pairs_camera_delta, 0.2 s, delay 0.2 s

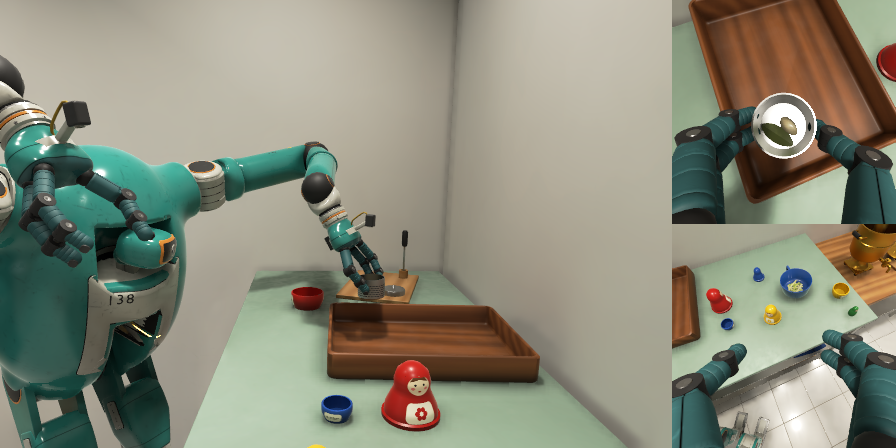R -248 14 510, 66 75 -10, -31 15 -94, 79, tips 0 -49 145, 12 47 147, -12 47 147. L 72 127 998, 48 87 -9, -41 13 -90, 50, tips 0 34 145, 12 -34 146, -12 -33 147. Base. Camera 404, 2 -99 -16

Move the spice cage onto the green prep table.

R: position x=+0 y=+0 z=+0 rotation rx=+0.0 ry=+0.0 rz=-0.1 grip=+1 thumb thumb_x=+0 thumb_y=+0 thumb_z=+0 index index_x=+0 index_y=+0 index_z=+0 middle middle_x=+0 middle_y=+0 middle_z=+0 | L: position x=-70 y=+15 z=-100 rotation rx=-0.4 ry=+15.2 rz=+2.3 grip=-15 thumb thumb_x=+0 thumb_y=-16 thumb_z=-3 index index_x=+0 index_y=+12 index_z=-3 middle middle_x=+0 middle_y=+13 middle_z=-2 | base forward=+0 left=+0 turn_left=+0.0
